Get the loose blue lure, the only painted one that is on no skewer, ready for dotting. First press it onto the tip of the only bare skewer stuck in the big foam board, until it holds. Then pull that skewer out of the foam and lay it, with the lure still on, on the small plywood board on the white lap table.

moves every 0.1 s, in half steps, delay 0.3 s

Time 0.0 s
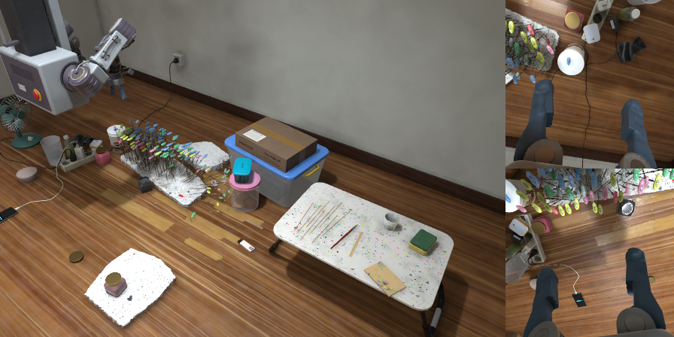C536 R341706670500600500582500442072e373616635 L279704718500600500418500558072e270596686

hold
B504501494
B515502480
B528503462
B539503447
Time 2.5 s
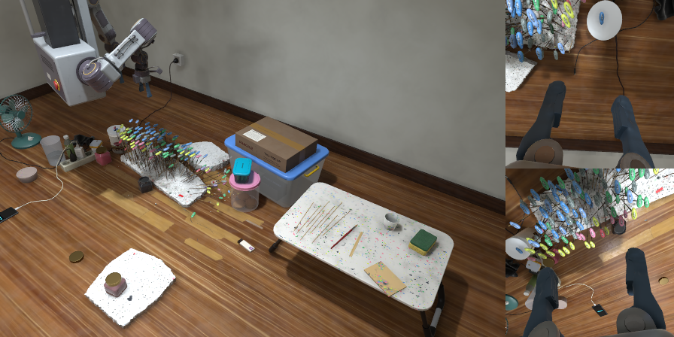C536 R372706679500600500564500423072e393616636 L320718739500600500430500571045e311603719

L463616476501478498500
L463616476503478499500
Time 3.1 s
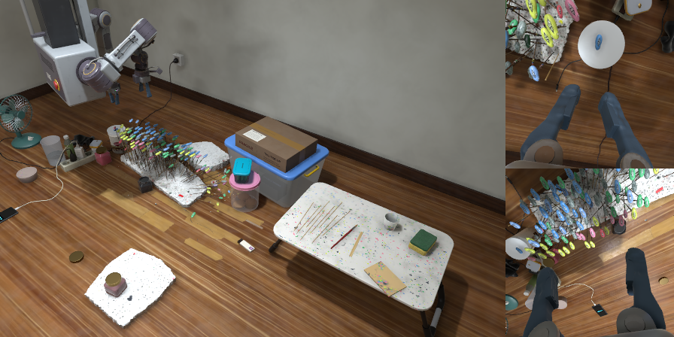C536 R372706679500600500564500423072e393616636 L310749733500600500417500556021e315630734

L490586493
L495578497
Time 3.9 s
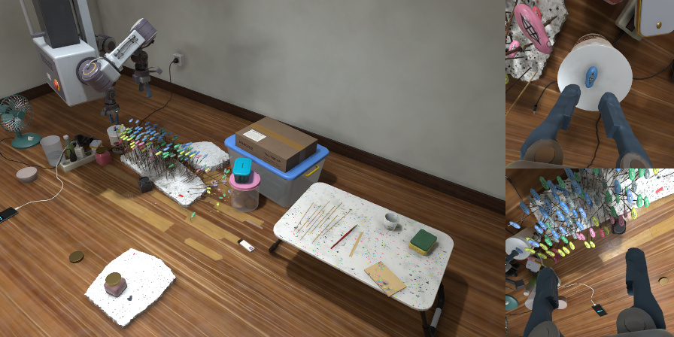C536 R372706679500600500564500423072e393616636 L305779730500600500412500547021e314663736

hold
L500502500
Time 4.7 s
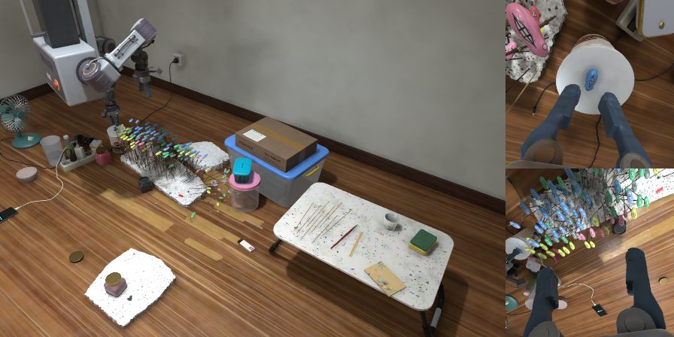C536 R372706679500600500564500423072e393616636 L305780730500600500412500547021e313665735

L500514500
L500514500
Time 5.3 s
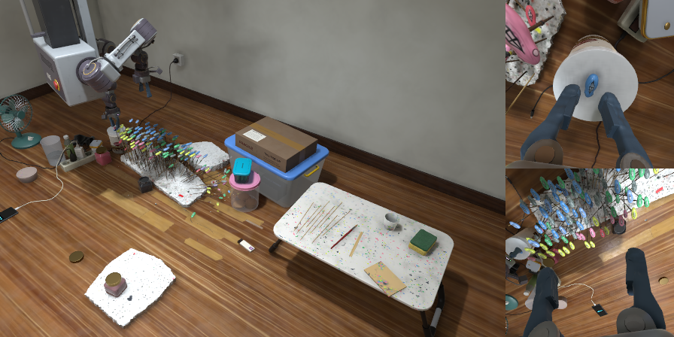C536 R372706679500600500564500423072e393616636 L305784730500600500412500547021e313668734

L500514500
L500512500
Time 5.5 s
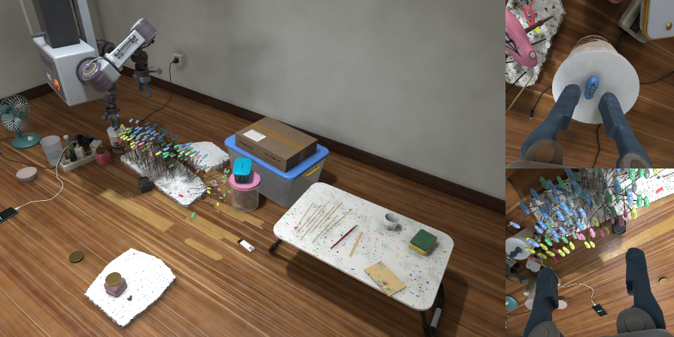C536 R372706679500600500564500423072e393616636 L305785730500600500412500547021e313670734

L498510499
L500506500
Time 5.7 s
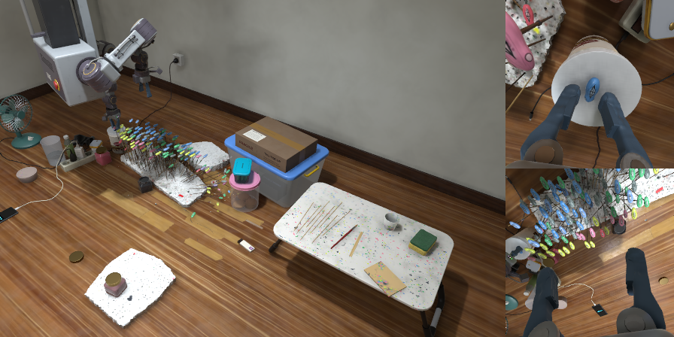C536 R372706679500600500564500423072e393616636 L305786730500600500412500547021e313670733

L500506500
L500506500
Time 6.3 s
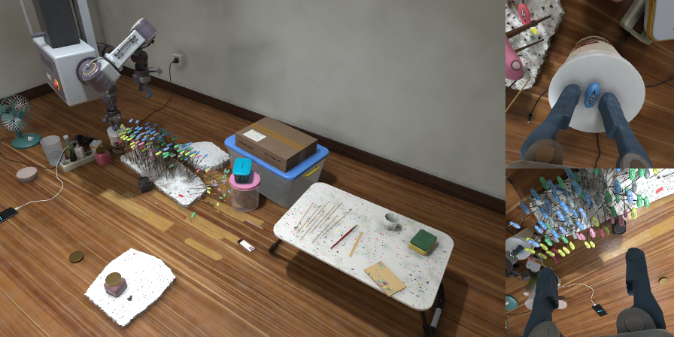C536 R372706679500600500564500423072e393616636 L305788730500600500412500547021e312673733

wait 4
L500502500500500500490
hold
hold
L501502498500500500493
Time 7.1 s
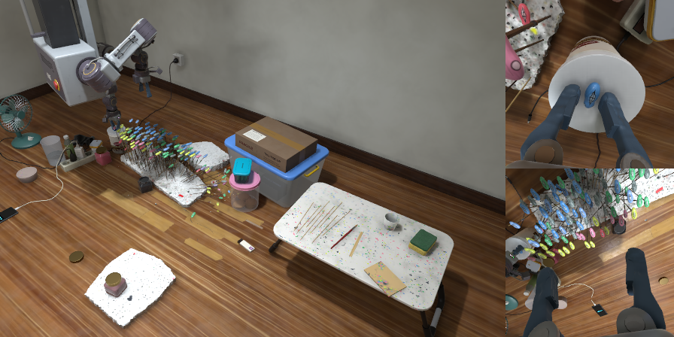C536 R372706679500600500564500423072e393616636 L305788730500600500412500547021e312673733

L501502498500500500497
hold
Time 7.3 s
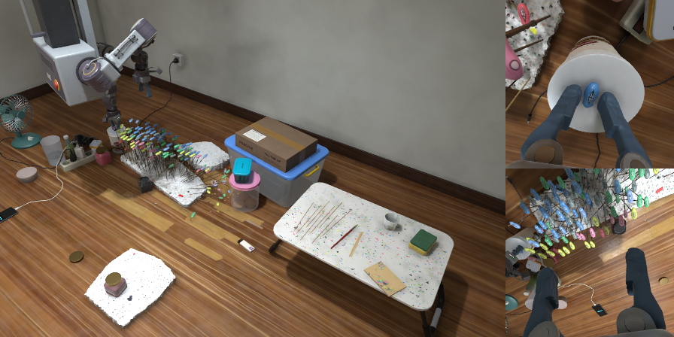C536 R372706679500600500564500423072e393616636 L305788730500600500412500547015e312673733

L501500498
L501492498
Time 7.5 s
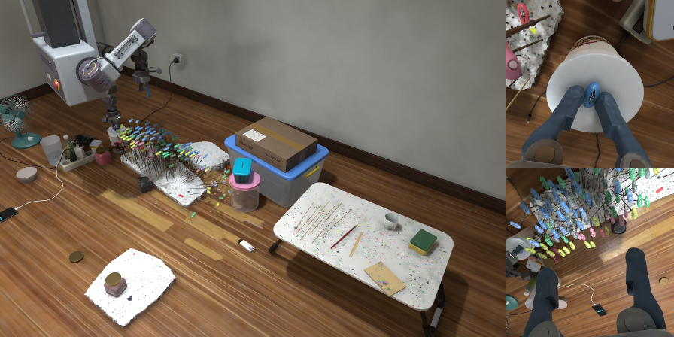C536 R372706679500600500564500423072e393616636 L305788730500600500412500547013e312673733

L501482498
L500472500501508498500
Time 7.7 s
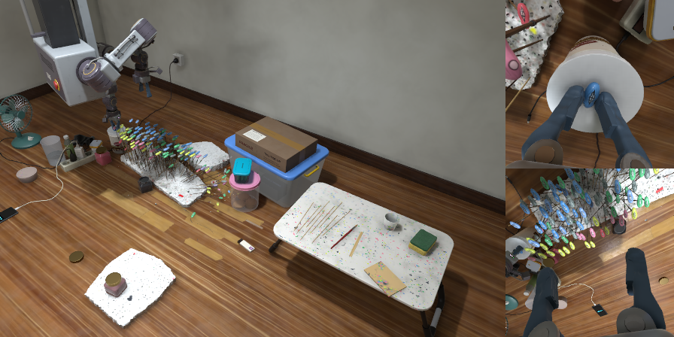C536 R372706679500600500564500423072e393616636 L305788730500600500412500547013e312673733

L499466502501518498500
L499460502504530497500
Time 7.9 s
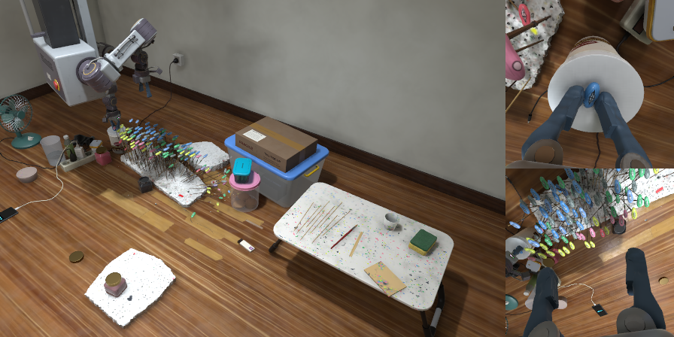C536 R372706679500600500564500423072e393616636 L305788730500600500412500547013e312672733

L500454500504538497500
L503450499504544497500
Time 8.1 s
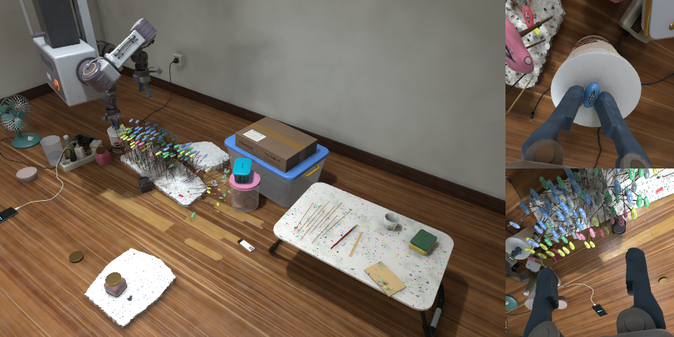C536 R372706679500600500564500423072e393616636 L305785730500600500413500549013e313670733

L503450499502544496500
L502452501502544496500
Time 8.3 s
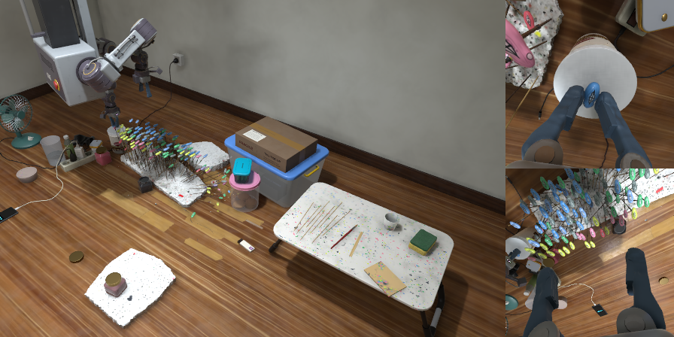C536 R372706679500600500564500423072e393616636 L305781730501600501418500557013e314667734

L502454501502544496500
L507456499504546497500
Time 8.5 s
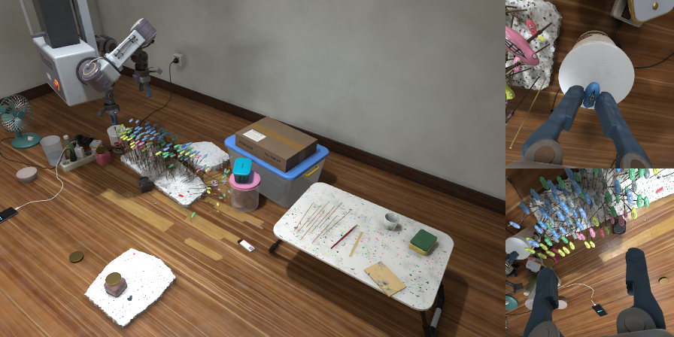C536 R372706679500600500564500423072e393616636 L305777730503600502426501568013e316663734

L512460497504546497500
L518464495503546495500
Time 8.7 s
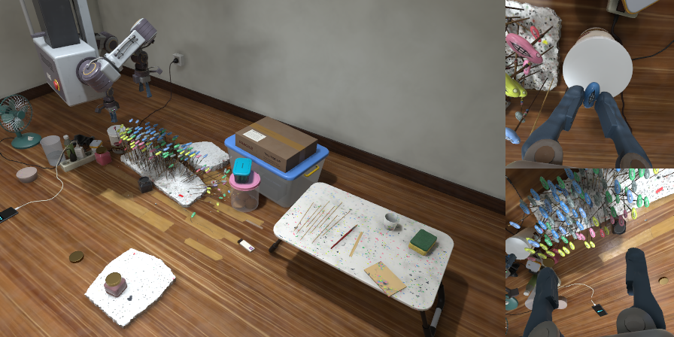C536 R372706679500600500564500423072e393616636 L305773730504600502436501577013e317659734

L522470495502544496500
L525476494502544496500
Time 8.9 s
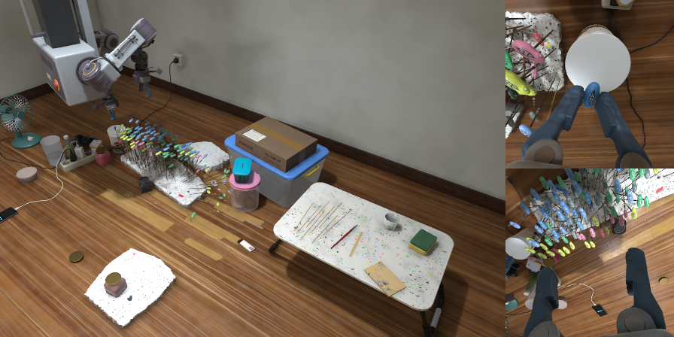C536 R372706679500600500564500423072e393616636 L306769730505600502447501585013e319656734

L530480492504544497500
L536484490504544495500
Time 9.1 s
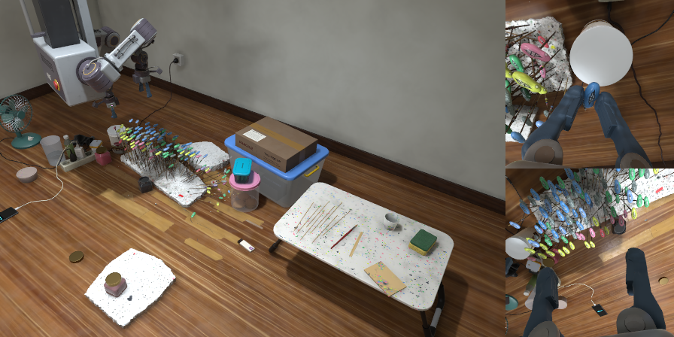C536 R372706679500600500564500423072e393616636 L307765729507600502460501591013e321653733

L540488490504544495500
L545494490502544496500
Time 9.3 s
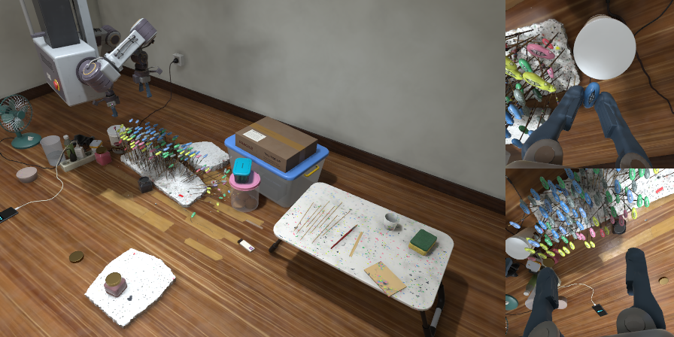C536 R372706679500600500564500423072e393616636 L309763729508600502472500596013e323651732

L547496489502544496500
L550498488502544496500
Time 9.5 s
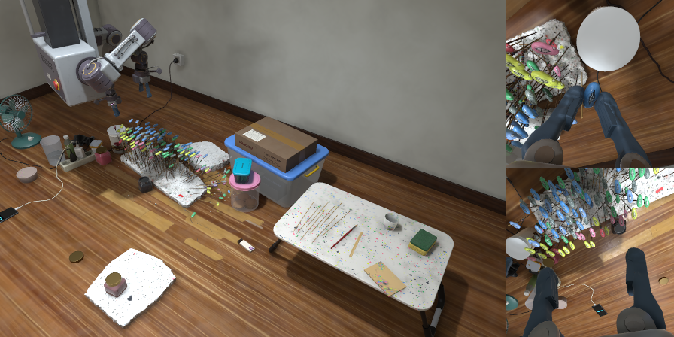C536 R372706679500600500564500423072e393616636 L313762728510599502485499599013e325649730

L551500486503544495500
L550500488503542495500
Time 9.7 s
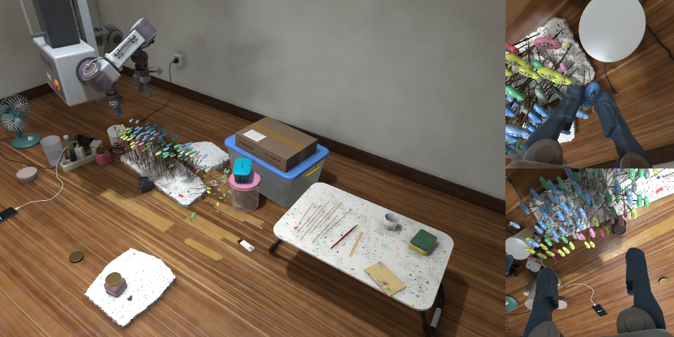C536 R372706679500600500564500423072e393616636 L317761727511599501499499600013e328649728

L543500489502538496500
L535500492504528497500
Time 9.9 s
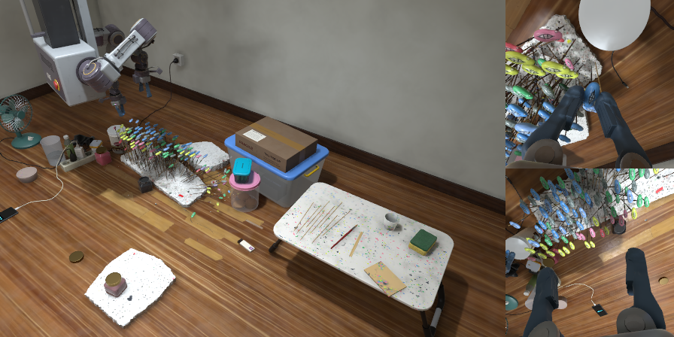C536 R372706679500600500564500423072e393616636 L321761726512599500513498599013e330648725

L522500495503520499500
L512500497
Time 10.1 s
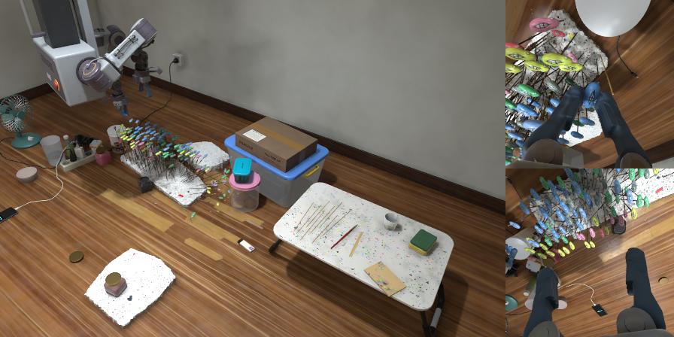C536 R372706679500600500564500423072e393616636 L325761725514599499525497597013e333648723

hold
hold
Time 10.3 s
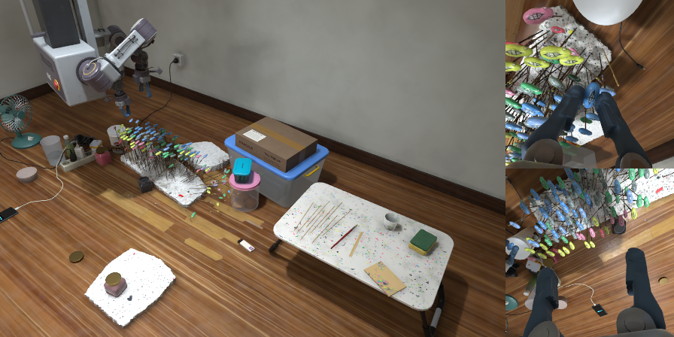C536 R372706679500600500564500423072e393616636 L328761724515599499534496594013e334648721

hold
L508506515
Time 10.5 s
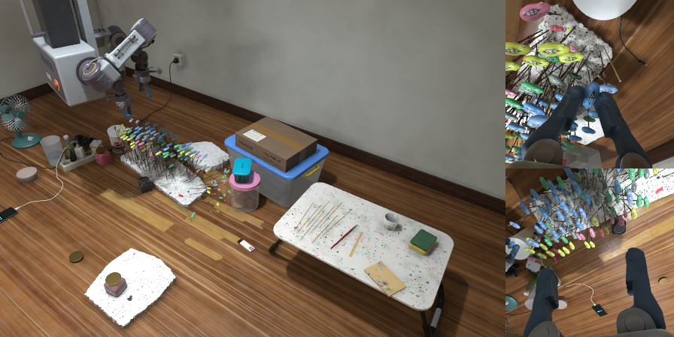C536 R372706679500600500564500423072e393616636 L329761724514599499536496593013e335648720

L518512528
L526518543
L531518552
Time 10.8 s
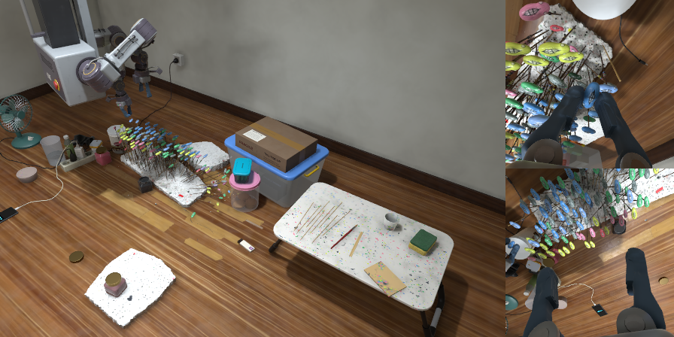C536 R372706679500600500564500423072e393616636 L329761724515599499536496593013e335648720

L527516546
L520512536
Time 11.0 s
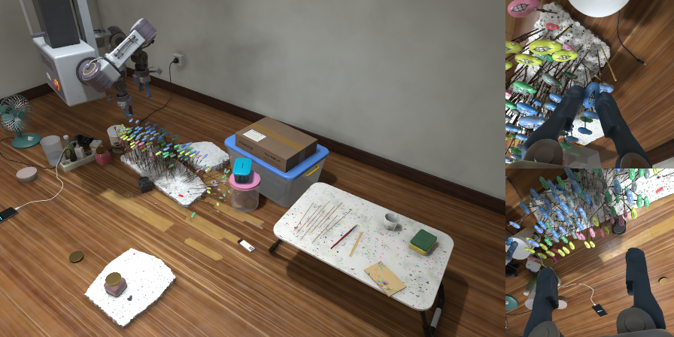C536 R372706679500600500564500423072e393616636 L331763727515599499536496593013e335649720

hold
L505504509
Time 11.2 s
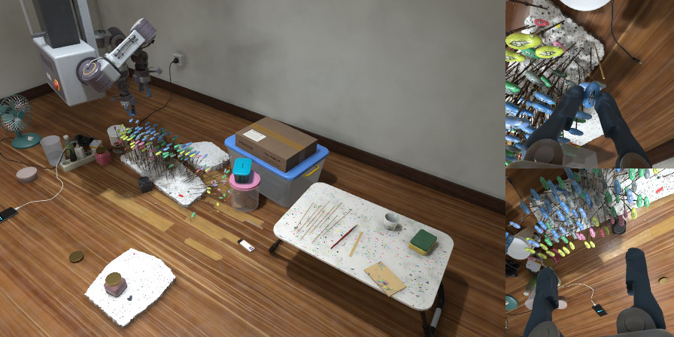C536 R372706679500600500564500423072e393616636 L334764731514599499536496593013e334650721

hold
hold
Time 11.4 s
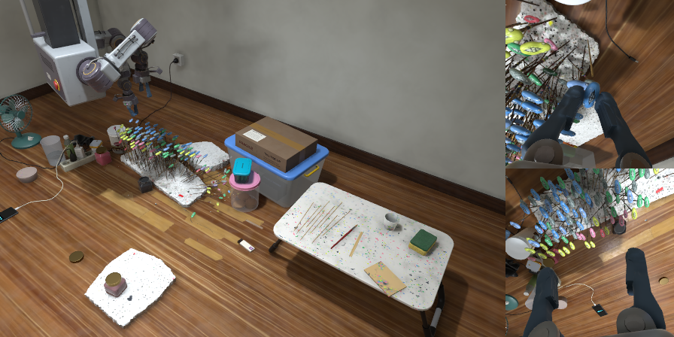C536 R372706679500600500564500423072e393616636 L336765734514599499536496593013e333652722

hold
hold
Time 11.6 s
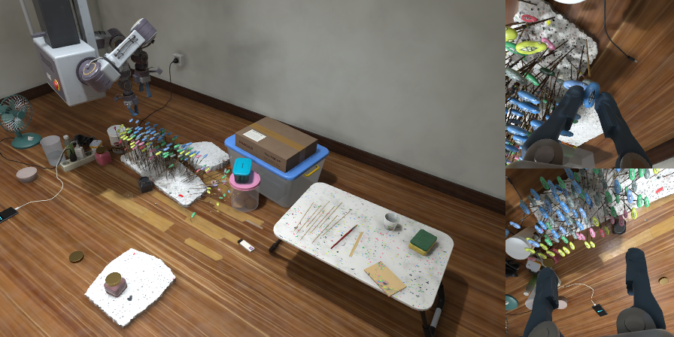C536 R372706679500600500564500423072e393616636 L336766735514599499536496593013e333652722

L500504500
L500508500
L501512498
L501512498
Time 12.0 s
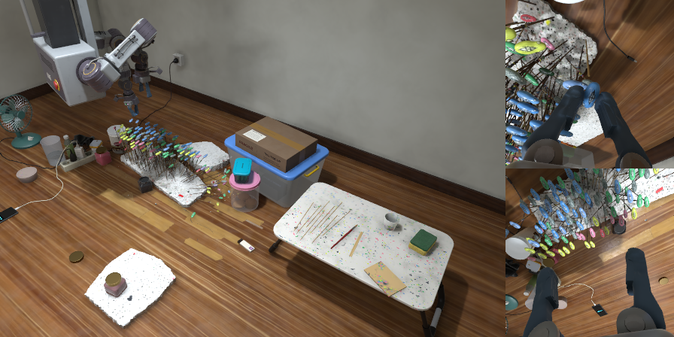C536 R372706679500600500564500423072e393616636 L336766735515599499536496593013e333652722

L501512498
L500512500
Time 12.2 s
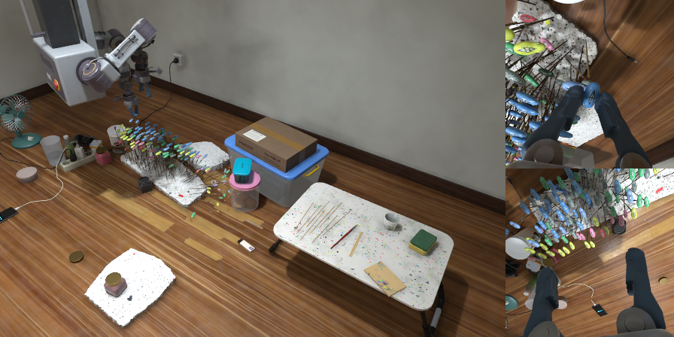C536 R372706679500600500564500423072e393616636 L336767735515599499536496593013e333653722

L500514500
L500514500
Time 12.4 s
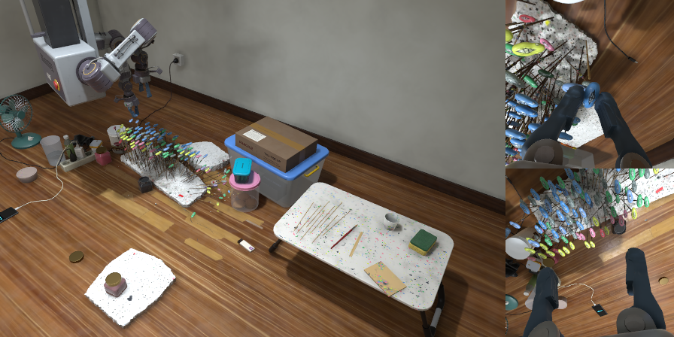C536 R372706679500600500564500423072e393616636 L336768735514599499536496593013e333654722

L500514500
L500512500
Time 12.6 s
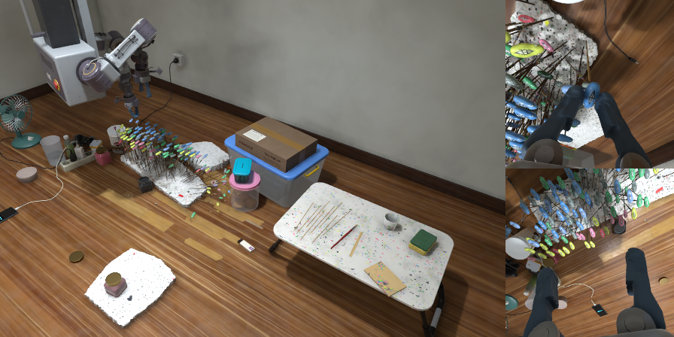C536 R372706679500600500564500423072e393616636 L336769735515599499536496593013e333655722

L500512500
L501512498
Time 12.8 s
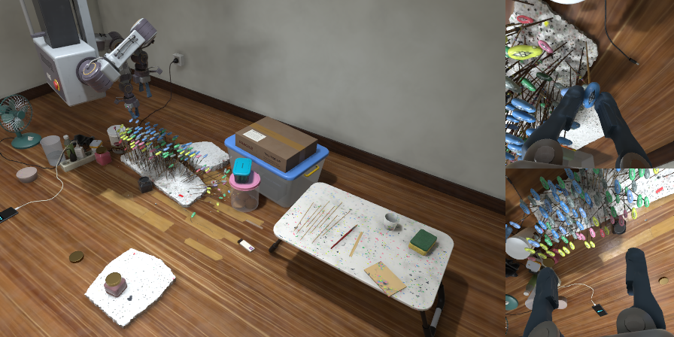C536 R372706679500600500564500423072e393616636 L336770735514599499536496593013e332656722

L501512498
L501512498
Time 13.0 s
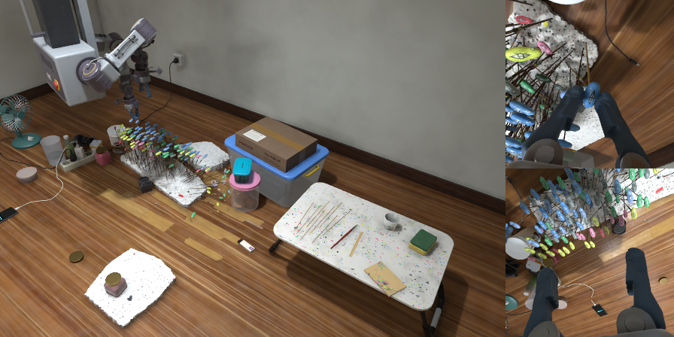C536 R372706679500600500564500423072e393616636 L336771735514599499536496593013e332657722

L501512498
L500512500
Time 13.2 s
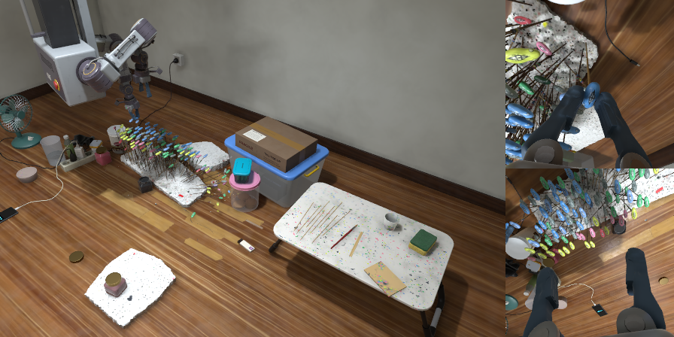C536 R372706679500600500564500423072e393616636 L336772735514599499536496593013e332658722

L500510500
L500510500
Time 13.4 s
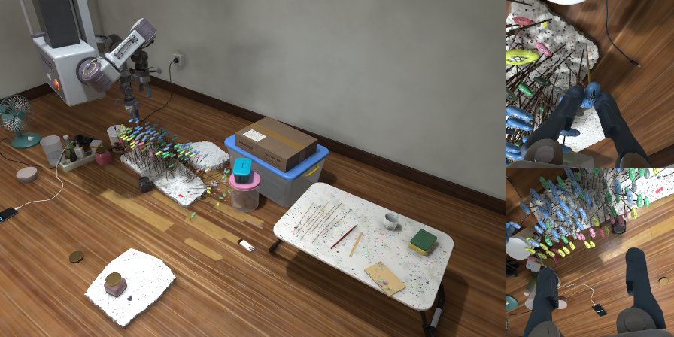C536 R372706679500600500564500423072e393616636 L336773734514599499536496593013e332659722

L503508499
L501508498
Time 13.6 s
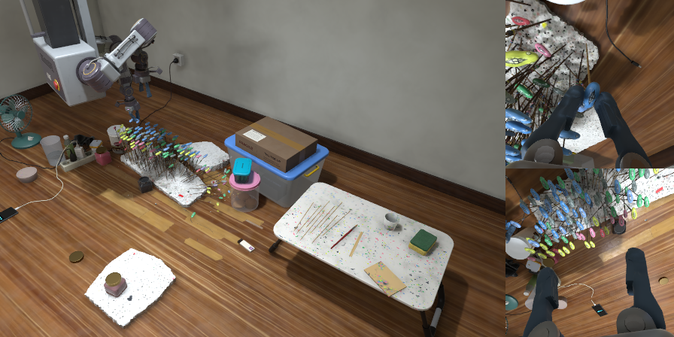C536 R372706679500600500564500423072e393616636 L336774734514599499536496593013e332661722

L501508498
L500508500
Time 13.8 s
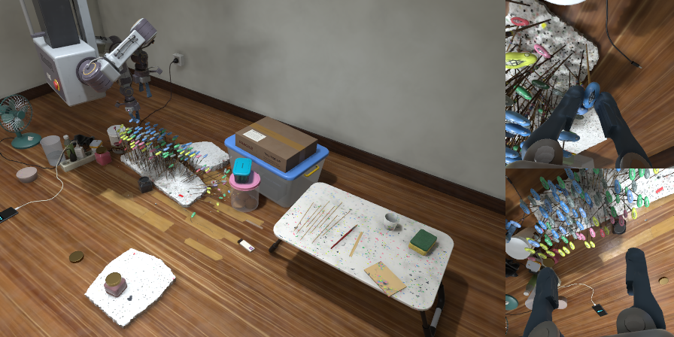C536 R372706679500600500564500423072e393616636 L336775735514599499536496593013e331661722

L500500500
hold
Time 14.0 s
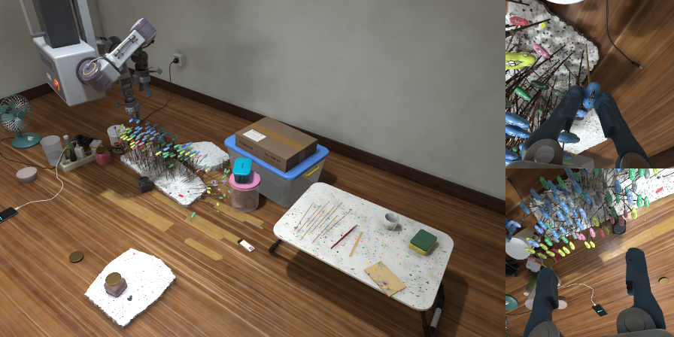C536 R372706679500600500564500423072e393616636 L336776734515599499536496593013e331662722

hold
hold
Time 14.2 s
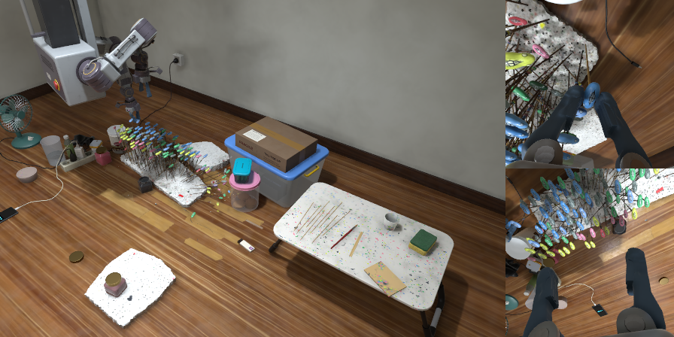C536 R372706679500600500564500423072e393616636 L336776735515599499536495593013e331662722

L500500500
hold
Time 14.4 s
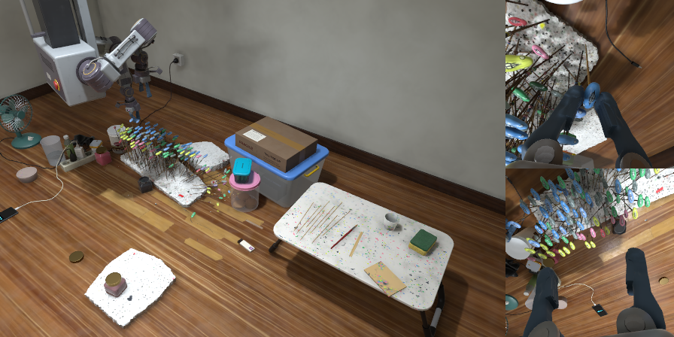C536 R372706679500600500564500423072e393616636 L336776735515599499536495593013e331662722

hold
hold
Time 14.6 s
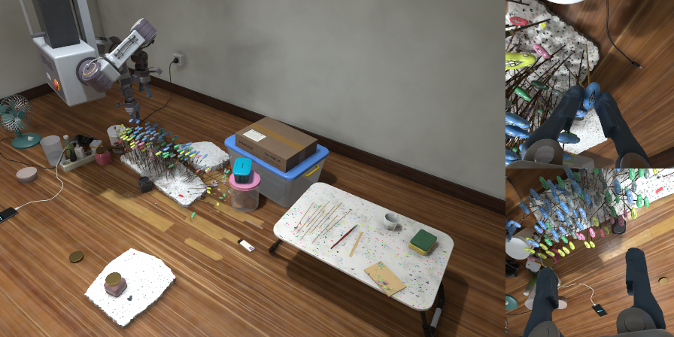C536 R372706679500600500564500423072e393616636 L336776734515599499536496593013e331662722

L500502500
L500504500
L498506499498500499493
L499506497498500499493
L501506498500500500493
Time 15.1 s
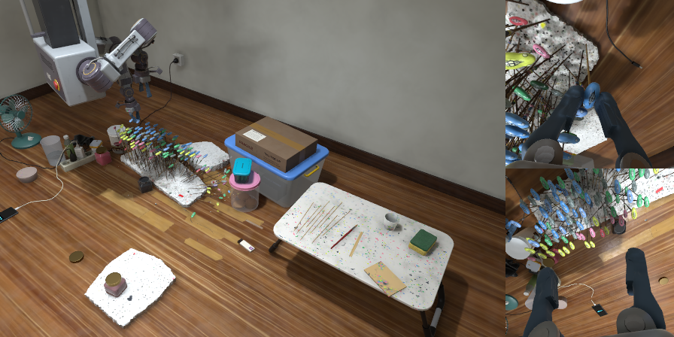C536 R372706679500600500564500423072e393616636 L336776734515599499536495593013e331662722

hold
L502508496
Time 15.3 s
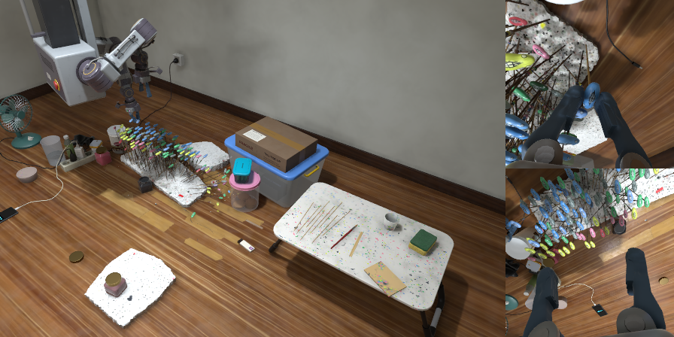C536 R372706679500600500564500423072e393616636 L336776735515599499536496593013e331663722

hold
L500510496
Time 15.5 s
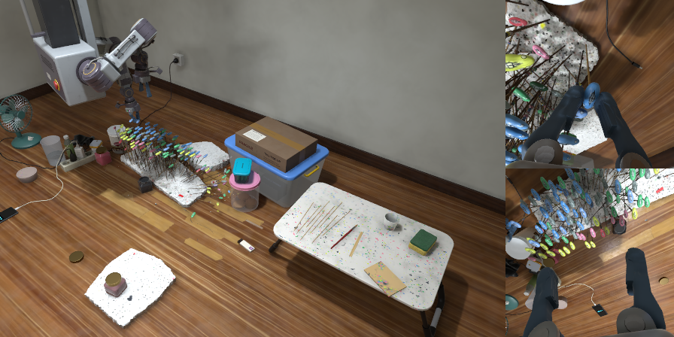C536 R372706679500600500564500423072e393616636 L336776735515599499536496593012e331663722

hold
hold
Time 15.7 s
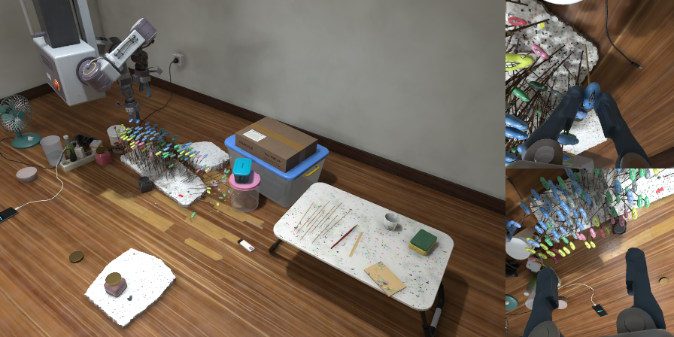C536 R372706679500600500564500423072e393616636 L336776735515599499536495593012e331663722

hold
L500504496
L500500496498500499510
L500500496498500499509
hold
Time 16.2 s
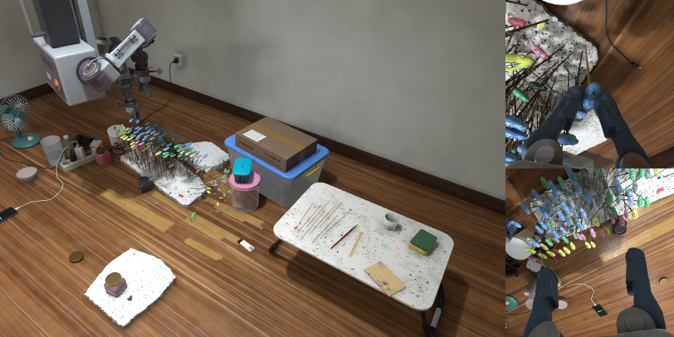C536 R372706679500600500564500423072e393616636 L336776735515599499536495593012e331663722

hold
hold
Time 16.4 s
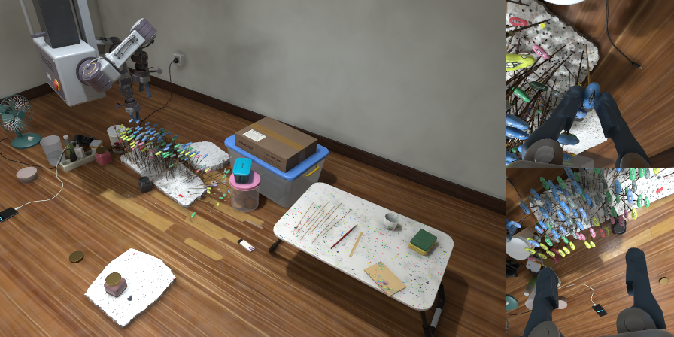C536 R372706679500600500564500423072e393616636 L336776734515599499536496593014e331663722

L499500502497500492500
L496500503494502484500
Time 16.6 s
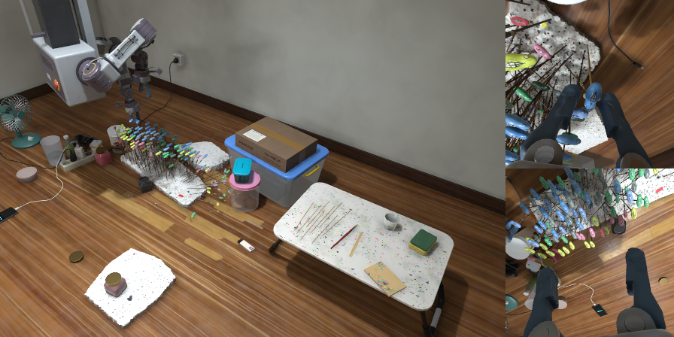C536 R372706679500600500564500423072e393616636 L336776734515599498536496593021e331663722

L495502502489502473500
L495502502483502465500
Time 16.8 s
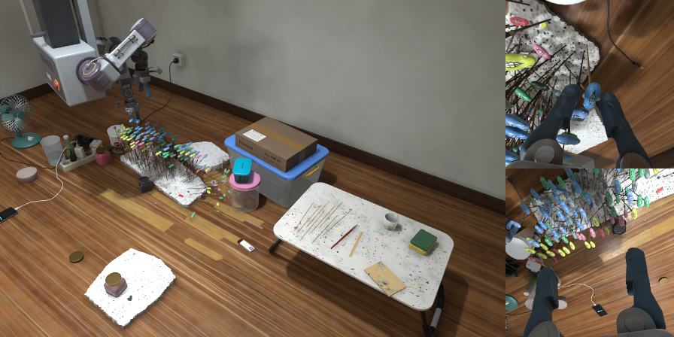C536 R372706679500600500564500423072e393616636 L336776734515599498536496593021e331663722

L497502501480500462500
L497500501479500459500
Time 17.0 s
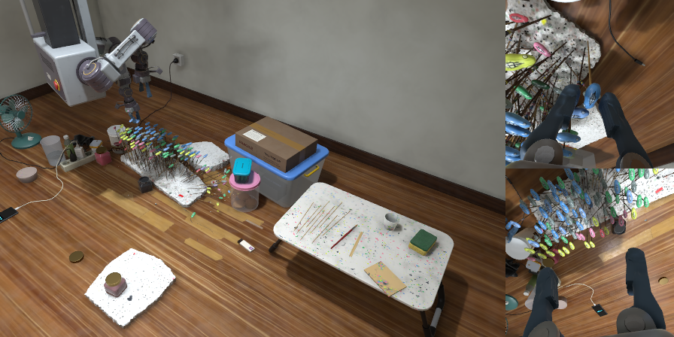C536 R372706679500600500564500423072e393616636 L336776734520598496537496593021e329663723

L498500499478500458500
L498502499478500458500
